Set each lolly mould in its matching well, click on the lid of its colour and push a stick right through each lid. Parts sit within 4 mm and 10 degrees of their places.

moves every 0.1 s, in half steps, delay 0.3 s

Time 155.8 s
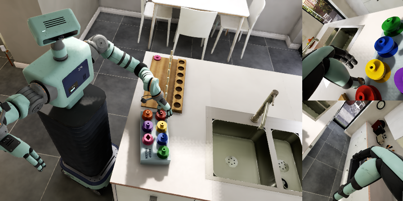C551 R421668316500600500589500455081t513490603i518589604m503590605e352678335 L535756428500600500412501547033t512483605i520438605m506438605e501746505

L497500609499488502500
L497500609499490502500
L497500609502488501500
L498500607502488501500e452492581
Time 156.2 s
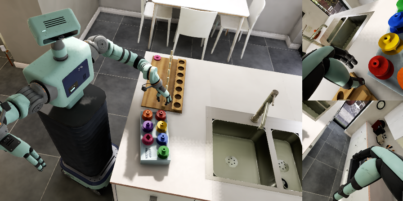C551 R421668316500600500589500455081t513490603i518589604m503590605e352678335 L535756451501600500408501539033t512483605i520438605m506438605e497747525

L500500608502488501500e445494576
L498500607502488501500e441492573
L498500607502488501500e437492567
L498500607502488501500e434494558
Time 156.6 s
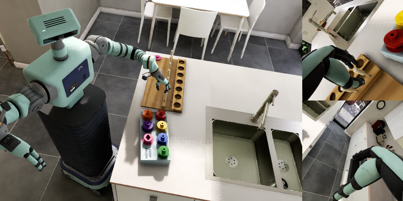C551 R421668316500600500589500455081t513490603i518589604m503590605e352678335 L535756474500600499405501531033t512483605i520438605m506438605e488745544

L498500607500488500500e432496551
L498500607500488500500e433500543
L498500607502488501500e436502533
L498500607502488501500e439504526
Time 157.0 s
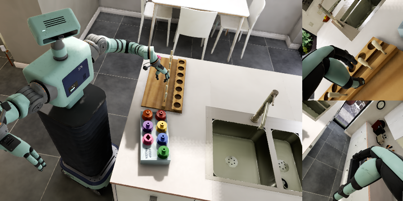C551 R421668316500600500589500455081t513490603i518589604m503590605e351678335 L535756497500600500403500523033t512483605i520438605m506438605e474744559

L498500607502488501500e443506519
L498500607502488501500
L500500608502488501500
L498502607500488500500
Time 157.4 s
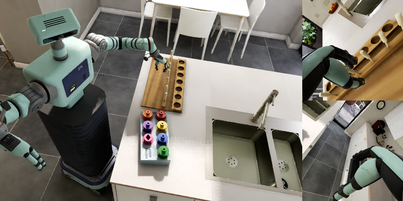C551 R421668316500600500589500455081t513490603i518589604m503590605e352678335 L534756520500600499401500515033t512483605i520438605m506438605e460744566

L498500607500488500500e467508504
L498500607502486501500e477506501
L498502605502488501500e482502502
L499506603502488501500
